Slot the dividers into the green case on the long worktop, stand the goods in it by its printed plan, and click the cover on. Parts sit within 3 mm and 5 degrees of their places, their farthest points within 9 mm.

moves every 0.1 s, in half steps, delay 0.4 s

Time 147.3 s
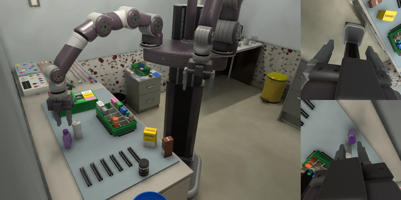C530 R407643443501600494400501494036e448544486 L551604455500600499404500528094e572487485

R502514500500498500500
R504534502500494500500
R504562502
R502576502
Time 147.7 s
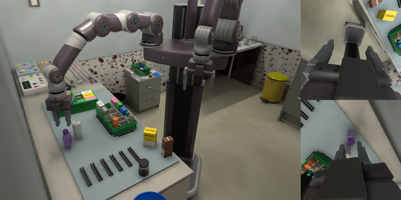C530 R407643442500600493400500494036e447543485 L551604455500600499404500528094e572487485

R502568502
R502544500
R502520500
hold
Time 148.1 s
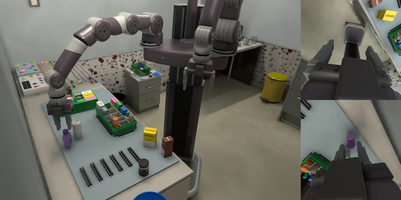C530 R407650442501600494400500491036e446550485 L551604455500600499404500528094e572487485

hold
hold
hold
hold
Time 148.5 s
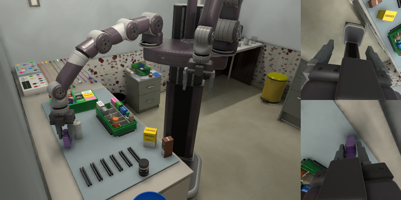C530 R407661442501600494400500491036e447562485 L551604455500600499404500528094e572487485

hold
R504496502
hold
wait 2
R504498502500500500497
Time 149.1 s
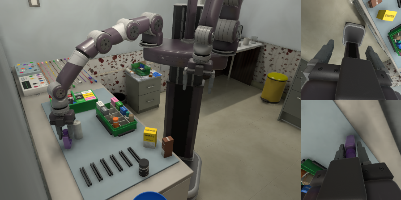C530 R407661442501600493400500491036e447562485 L551604455500600499404500528094e572487485

R504498502500500500496
R502498502500500500497
R502496502
R502496502500500500497
hold
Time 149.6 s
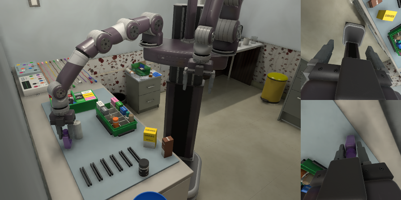C530 R407661442501600493400500491033e447561485 L551604455500600499404500528094e572487485

R502498502500500500497
hold
hold
hold
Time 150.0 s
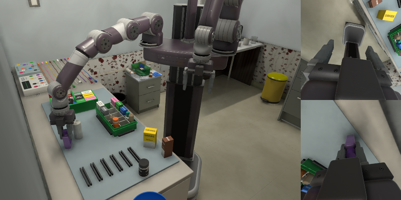C530 R407661442501600493400500491028e447561485 L551604455500600499404500528094e572487485

R504496500
R504492500
R502478502
R502462502
R504432502
R506398502
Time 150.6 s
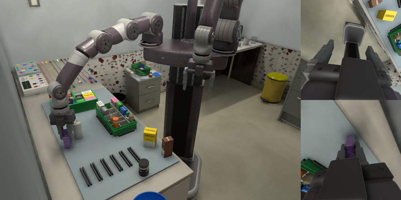C530 R407661442501600494400501491027e447562485 L551604455500600499404500528094e572487485

R519382509500506500500
R545392523502516500500
R574420537504530500500
R599454551504546502500
